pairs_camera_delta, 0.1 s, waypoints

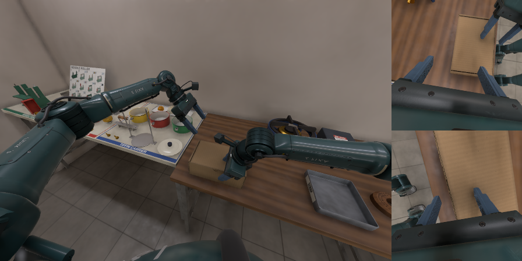R 106 143 491, -24 54 81, 34 -73 59, 69. L 13 -30 553, 60 71 36, -37 65 -67, 93. Base. Head 13 37. Camera 495, 0 -80 -60

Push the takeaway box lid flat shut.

R: position x=+0 y=+3 z=+2 rotation rx=-0.1 ry=+0.0 rz=+0.0 grip=-1 | L: position x=-1 y=-1 z=+0 rotation rx=+0.7 ry=-0.1 rz=-0.3 | base forward=+0 left=+0 turn_left=+0.0 | head pan=+0.4 tilt=-0.3
